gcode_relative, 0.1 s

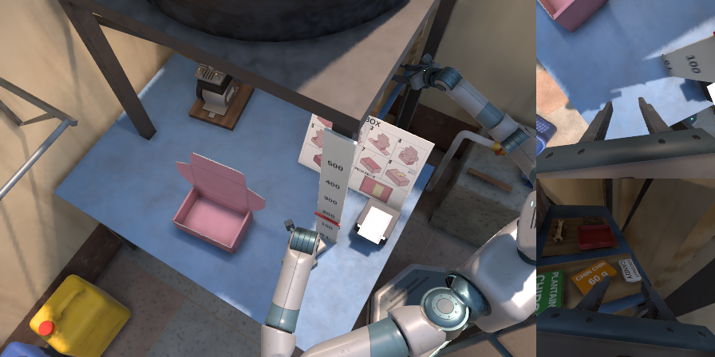R 824 -412 78, 79 -4 -62, -5 -100 0, 72. L 419 399 139, 0 0 -100, 0 -100 0, 60. Base. Camera 126 636 1548, 39 -21 -89, -59 -80 -7

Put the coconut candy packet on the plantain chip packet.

T1 G91 G1 X7.7 Y-4.2 Z-5.4 A0.0 B0.0 C0.0 S69.9
